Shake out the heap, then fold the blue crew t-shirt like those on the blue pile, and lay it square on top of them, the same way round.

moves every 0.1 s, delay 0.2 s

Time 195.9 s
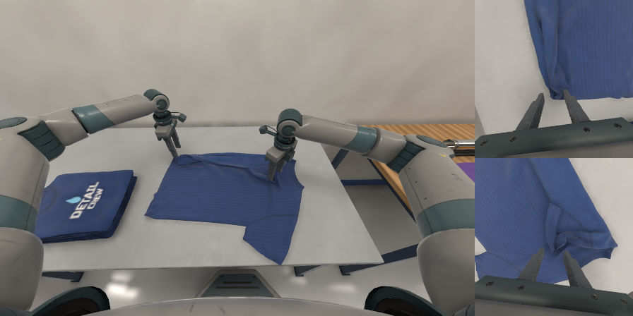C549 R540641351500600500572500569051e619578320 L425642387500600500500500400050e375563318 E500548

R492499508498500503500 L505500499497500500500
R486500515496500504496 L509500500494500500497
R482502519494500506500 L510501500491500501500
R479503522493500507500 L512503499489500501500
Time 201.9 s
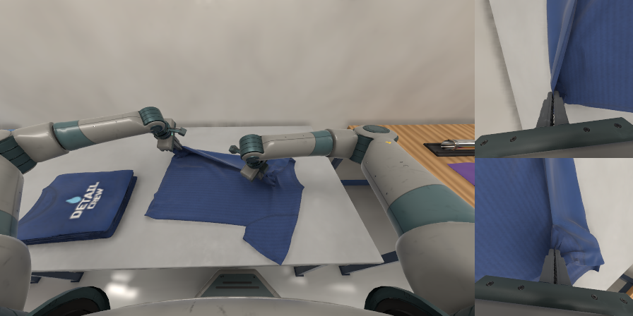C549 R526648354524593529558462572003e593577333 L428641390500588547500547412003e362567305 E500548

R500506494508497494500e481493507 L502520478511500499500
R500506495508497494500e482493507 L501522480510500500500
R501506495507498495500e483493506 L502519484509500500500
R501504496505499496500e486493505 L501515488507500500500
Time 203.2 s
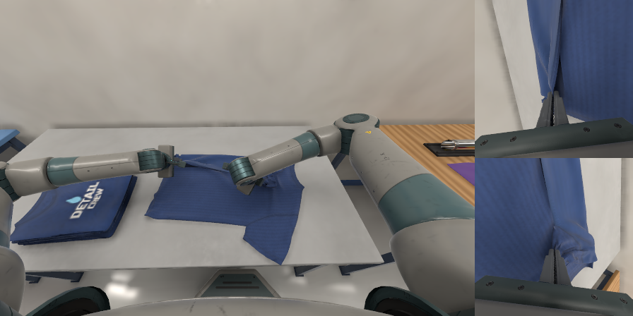C548 R526652351533584543549446568008e584572337 L428652379500577564501564423003e357577296 E500548

R501494499e497483504
R500493499e496483504
Re497488503
R501497499
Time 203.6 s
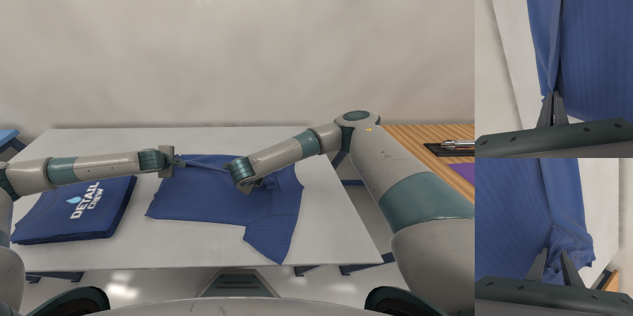C548 R526650351533584544549445567035e583569338 L428652379500577564501564423003e357577296 E500548

hold
hold
hold
hold
R500493497497497501520
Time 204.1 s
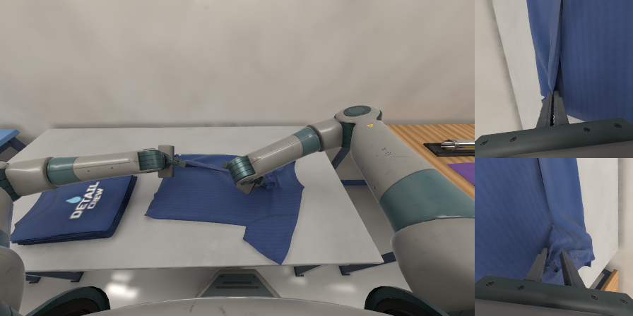C548 R526650351533584544549445568035e582567338 L428652379500577564501564423003e357577296 E500548

R500487494494495502500
R500480491491492502500
R501478490488490503500
R502481491486488504500
R503487493485487505500
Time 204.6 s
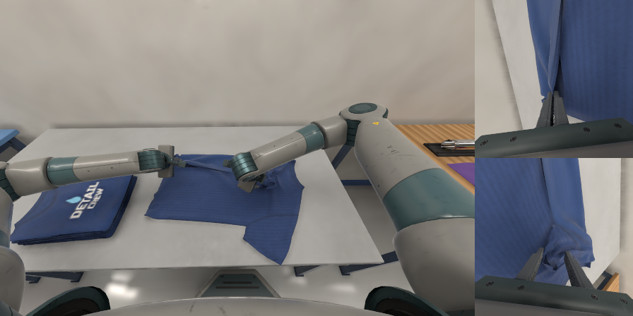C548 R526646349529587540546451574055e587563338 L428652379500577564501564423003e357577296 E500548

R505492495486487506500
R508495496486487506500
R511496498487487506500
R513496498486486506500
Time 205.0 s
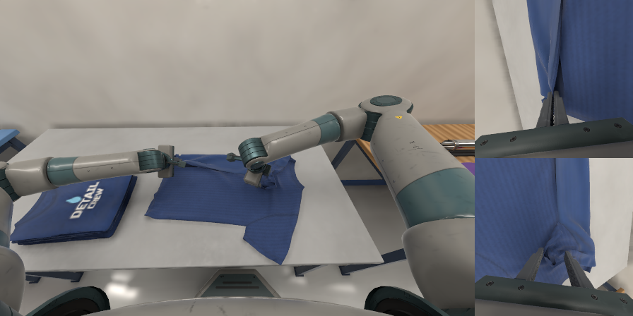C548 R526642347519594529537466586055e597558335 L428652379500577564501564423003e357577296 E500548

R516497499486486507500
R519497500486486507500
R522498502487487507500e535494482
R523499503487487506500
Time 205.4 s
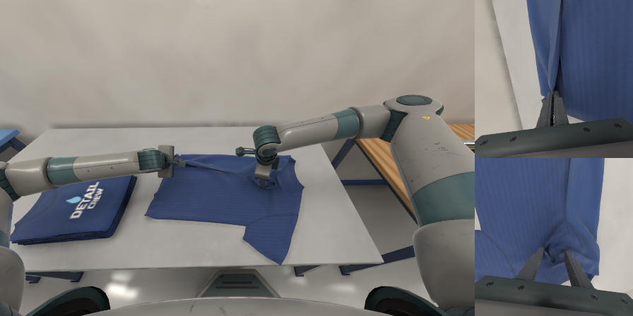C548 R531641347508599515523484596055e608556330 L428652379500577564501564423003e356577296 E500548

R521499503489489505500
R517499503491491504500
R511498502495495503500
hold
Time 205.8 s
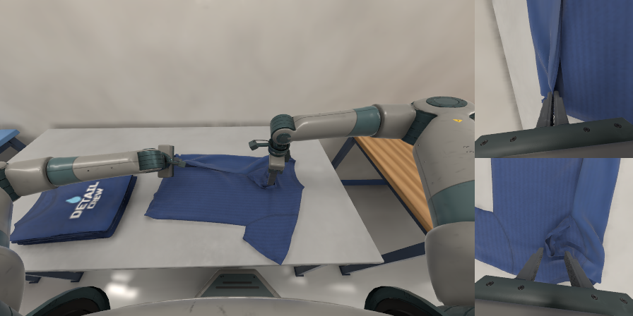C548 R537640348502600503512497599055e617555325 L428651379500577564501564423003e356577296 E500548

hold
hold
hold
R502505497500499500493
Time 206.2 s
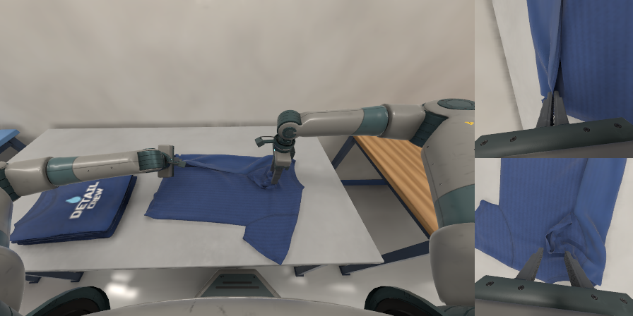C548 R539640349499600500508500600055e619555324 L428651379500577564501564423003e356577296 E500548

R503510495500498500500
R504519493500497499493
R505524492500496499500
R504529492500497499497
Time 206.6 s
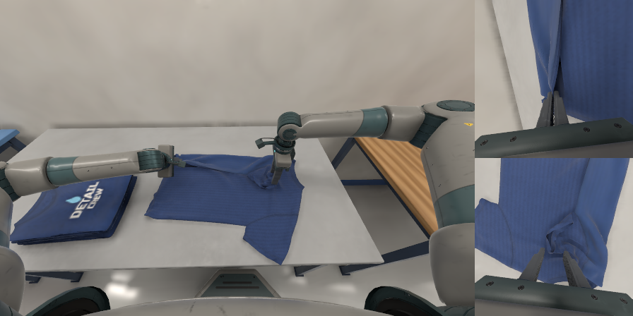C548 R540643348500600500507500600041e619556324 L428651379500577564501564423003e356577296 E500548

R504529495
R502525497501499500500
R502519498
R501512498
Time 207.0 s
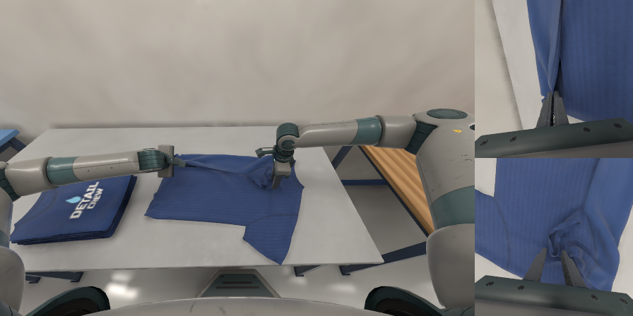C548 R541652346501600500504500600038e619562323 L428651379500577564501564423003e356577296 E500548

hold
hold
hold
hold
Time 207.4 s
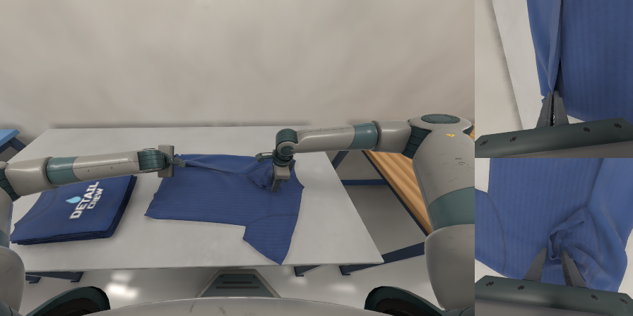C548 R541655346501600500504500600038e619564323 L428651379500577564501564423003e356577296 E500548

R500499499500500500493
hold
R500499499500500500493
hold
R500499499500500500493
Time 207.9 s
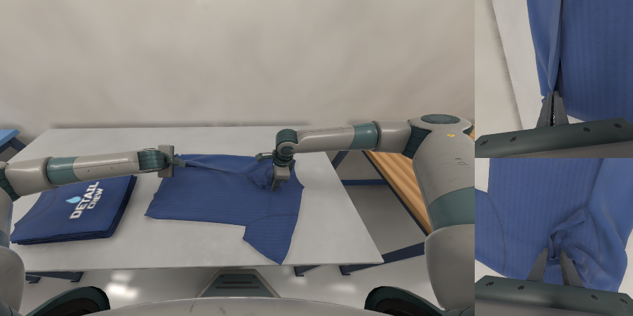C548 R541655346501600500504500600023e619564323 L428651379500577564501564423003e356577296 E500548

hold
R500499499500500500493
hold
R501499499500500500497
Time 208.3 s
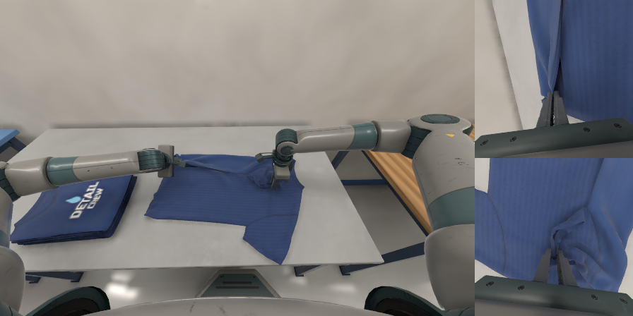C548 R541655346501600500504500600009e619564323 L428651379500577564501564423003e356577296 E500548

hold
R501499499500500500497
hold
hold
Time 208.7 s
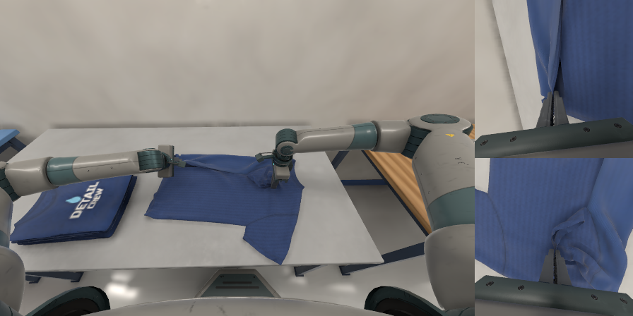C548 R541655346501600500504500600003e619564323 L428651379500577564501564423003e356577296 E500548

R500499500500500501504
hold
hold
hold
hold
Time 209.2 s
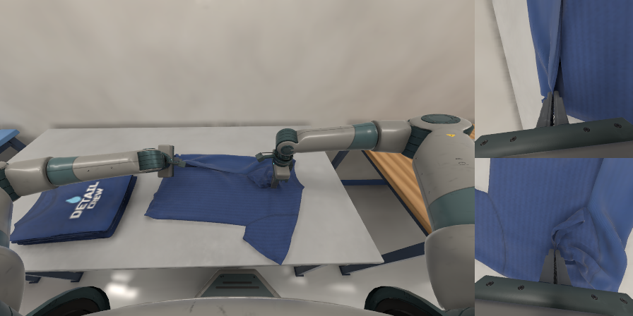C548 R541655346500600500504500600003e619564323 L428651379500577564501564423003e356577296 E500548

hold
R500491502501500500500 L500496500499500500500
R500481505502499499500 L500494501498500500500
R499468512504499499500e499480503 L500490503496500500500
R499459516505499500500e498474503 L500487505495501500500
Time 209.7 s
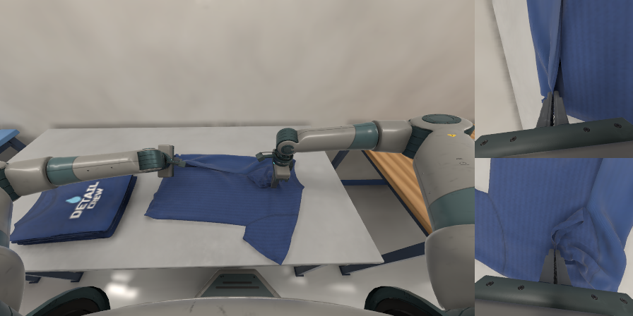C548 R541653347500600501504499600003e619563323 L428651379500577563501563423003e356576296 E500548

R498454521506499500500 L499485507494501501500
R498453525507499500500 L499485508494500501500
R498454528507498500500 L499485509494500500500
R498456531507498500500 L500486510493500500500
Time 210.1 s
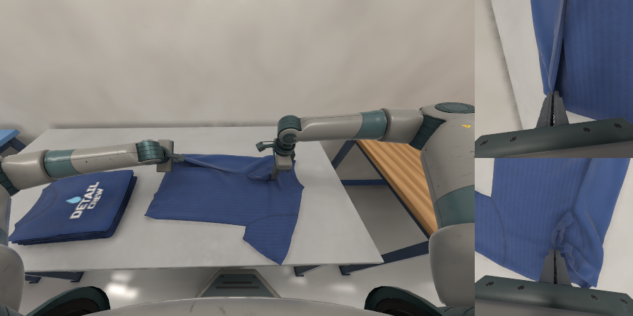C548 R540638354500600508502492600003e619555324 L427647382500582558500558418003e357572299 E500548

R497458534508498499500 L499487512493500500500
R497460537508498499500 L500487513492500500500
R497463540508497499500e488479506 L499488515492500500500
R497466543508496499500 L499489516491500500500
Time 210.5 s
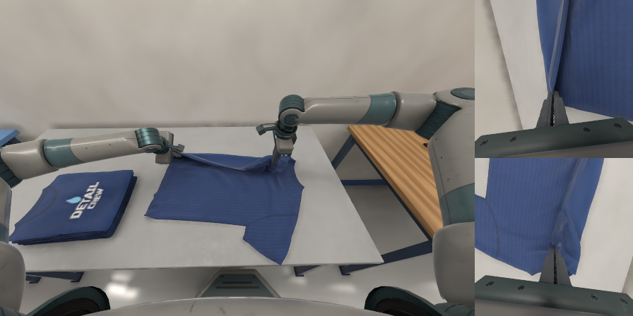C548 R539627364501599515500485599003e618547325 L427643385500585552500552415003e359568302 E500548

R497469545509495499500 L499490517491500500500
R496472547509494499500 L500491518491500500500
R497474548509494499500 L499492519491500501500
R497477549508494498500 L499493520492500501500
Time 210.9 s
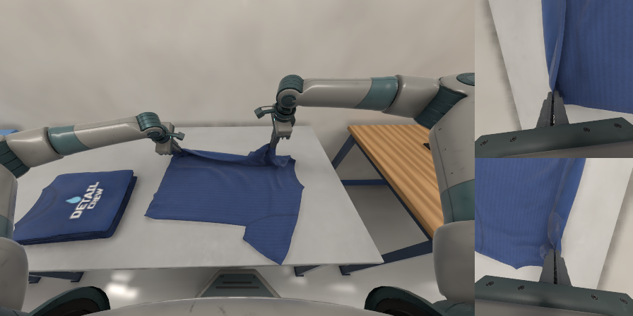C549 R538616378501597523495477597003e614542326 L427640391500590543500543410003e363565307 E500548

R496482551508494498500e481495509 L499494521492500501500e521492520
R496486552509494498500e480496510 L500496521491500500500e523493522
R497493553509493498500e480500510 L499498522492500500500
R498498553510493497500 L499500521492500500500
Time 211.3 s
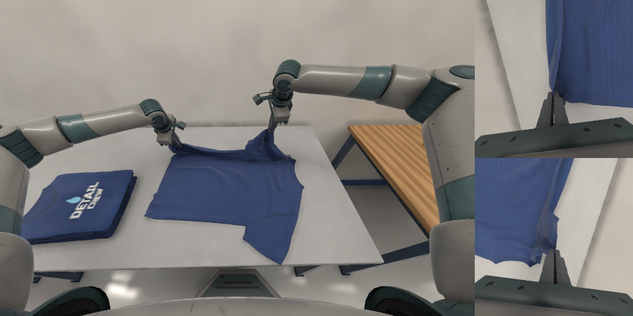C549 R536611394501595531488470594003e608540329 L426639398500594534500534406003e369562313 E500548

R498505553510492497500 L499504521493500500500
R498509553510492497500 L499506521494500500500
R499514552509492497500 L499509520494500500500
R499517551509492496500 L499510519494500500500
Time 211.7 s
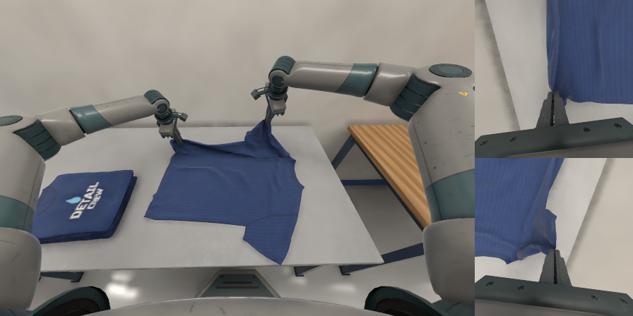C549 R536611412501592540479461590003e602542332 L426640405500597525500525403003e376562319 E500548

R499520549510492496500e474518511 L498511518494500501500
R499524547511492496500 L499512517495500501500
R499527544511493496500 L499513516
R499531541511493496500 L499514514
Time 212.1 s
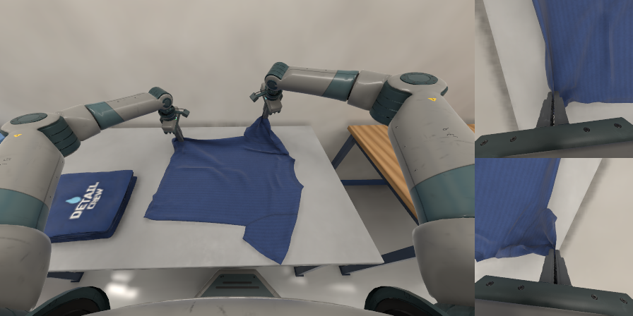C549 R535617428501588548470454584003e595546335 L425644411500598519500519402003e384564324 E500548

R500536537510493496500 L499515513
R499538533510493496500 L499516511
R500534526508495496500 L499514508
R500527518507496497500 L500511506
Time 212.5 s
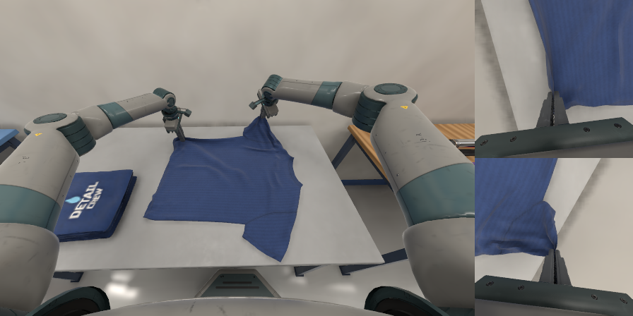C549 R535627441500582557461448576003e588555337 L425649416500598517499517402003e390567327 E500548

R501516510 L500506503
hold
hold
hold
